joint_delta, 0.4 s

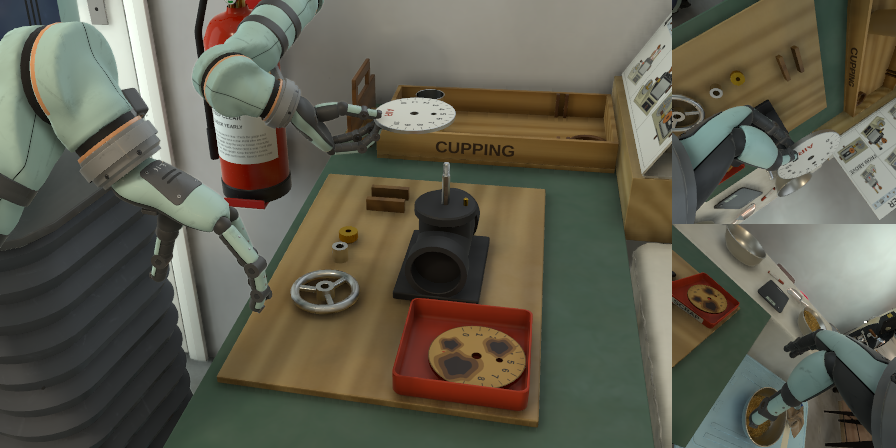R joints 31 32 -20 131 76 -139 97, 427 -178 236, 0 0 -100, 100 0 0, 81, tips 13 -10 103, 18 89 104, 3 90 105. L joints 60 58 -94 133 55 -137 -5, 412 275 196, 87 47 12, -10 -6 99, 0, tips 12 -33 104, 17 -45 104, 4 -46 104. Torso joints 312. Base. Camera 742 -618 599, -35 79 -51, 92 38 -5

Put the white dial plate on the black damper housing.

R498500500501498501499500 L547367536357549516461500t503472485i499516492m500507497
